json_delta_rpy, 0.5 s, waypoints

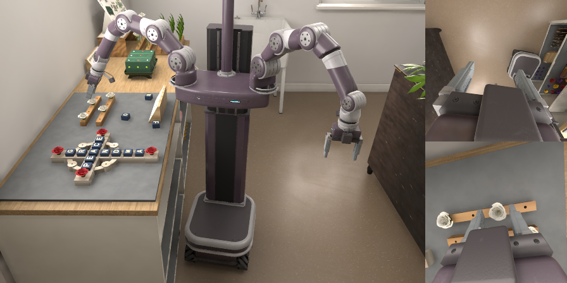R -31 -730 104, 8 -41 -91, -98 -18 -1, 56. L 397 502 161, 0 0 -100, 0 -100 0, 94. Base. Camera 1554 223 932, -82 -15 -55, -18 98 0

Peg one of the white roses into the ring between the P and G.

{"right": {"position": {"x": 0.1, "y": -0.7, "z": -40.8}, "rotation": {"roll": 0.1, "pitch": 0.5, "yaw": 0.3}, "grip": 0.57}, "left": {"position": {"x": -0.3, "y": -0.1, "z": 0.2}}, "base": {"forward": -0.6, "left": -0.1, "turn_left": 0.0}}
